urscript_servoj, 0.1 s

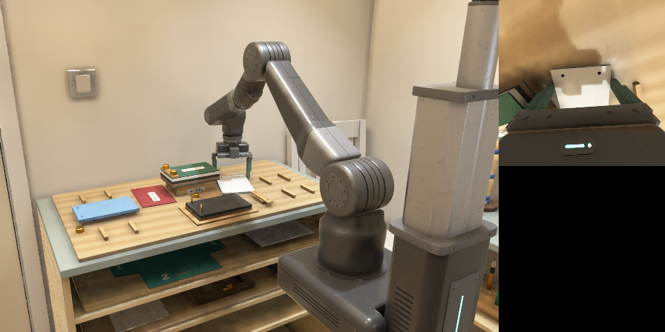R joints 0 63 52 1 64 -163, 728 -58 33, 1 2 -100, -30 -95 -2, 110. Torso joints 420. Base. Camera -579 654 550, 82 -49 -31, -51 -86 1
servoj([-0.0034, 1.1042, 0.9101, 0.0242, 1.1193, -2.8407])
rq_move(0)
set_torso([0.420])
set_base([0.000, 0.000, 0.0000])

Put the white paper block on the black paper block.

servoj([-0.0122, 1.1106, 0.9021, 0.0067, 1.1294, -2.8329])
set_base([0.000, 0.000, 0.0001])
